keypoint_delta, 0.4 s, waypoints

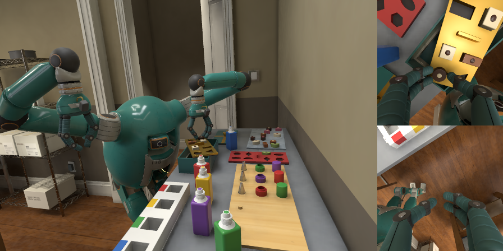R -328 181 631, 0 100 0, -65 0 -76, 12, tips 0 -15 145, 12 14 146, -12 14 147. L 30 288 982, 0 100 -1, -92 0 -40, 26, tips 0 22 145, 12 -21 146, -12 -21 147. Base. Camera 378, -2 23 97, 100 9 0

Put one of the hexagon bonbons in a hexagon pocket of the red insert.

R500500500497500497503500503t500500500i500500500m500500500 L500495500495500498505500502t500503500i500497500m500497500 B500500500
